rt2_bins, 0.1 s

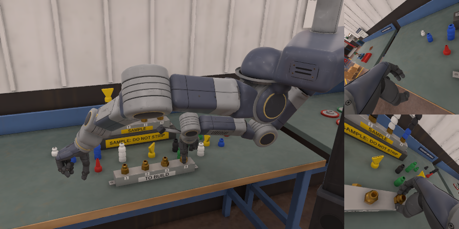R 445 43 908, 2 -2 -100, 63 -78 2, 22, tips 14 28 124, 24 65 125, 7 65 125, -11 42 56, -22 42 51. L 538 462 992, 0 0 -100, -94 -34 0, 38, tips 15 -20 124, 23 -74 125, 6 -73 125, -10 -40 66, -21 -39 60. Base. Camera -221 866 1555, 61 -68 -40, -74 -67 2

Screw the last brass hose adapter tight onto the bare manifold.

0 128 128 128 128 128 128 234 128 128 128 128 128 128 128 128 128 128 128 128 128 128 128 128 128 128 128 128 128 152 128 128 128 128 128 128 128 128 128 128 128 128 128 128 128 128 128 128
